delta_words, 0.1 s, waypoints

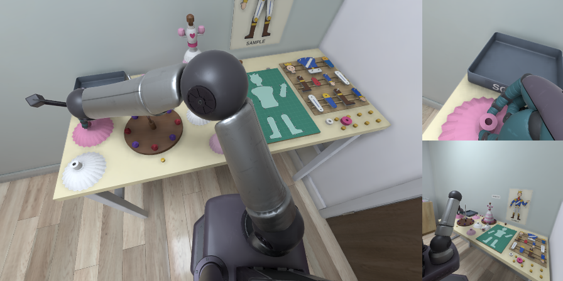R -441 493 373, -46 88 -13, -27 0 96, 9, tips 15 30 124, 16 64 125, 7 44 71, -9 40 63, -21 39 56. Base. Camera 546, 0 86 52, 100 0 0

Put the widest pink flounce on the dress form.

R right 21 up 54 near 19 tipright 1 close 9t501512497i501490497m500500496r500500496l501500499
